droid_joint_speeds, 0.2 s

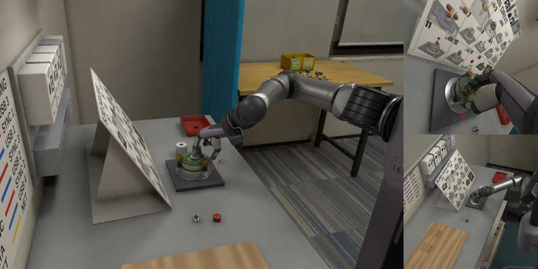R joints 113 99 68 130 -136 -92 89, 393 -406 79, 6 -10 -99, 51 -85 12, 17, tips 11 24 104, 20 54 105, 4 53 105, -9 36 47. Torso joints 657. Base. Camera 872 263 546, -51 -74 -43, -83 56 4

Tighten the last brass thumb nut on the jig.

[0.04, 0.72, 0.19, -0.08, 0.64, 1.38, -2.19, 0.67, 0.002, -0.010, 0.002, 0.000, 0.006, 0.002, 0.000, 0.014, -0.001, 0.000, -0.004, 0.020, 0.000, 0.000, 0.000, 0.00]
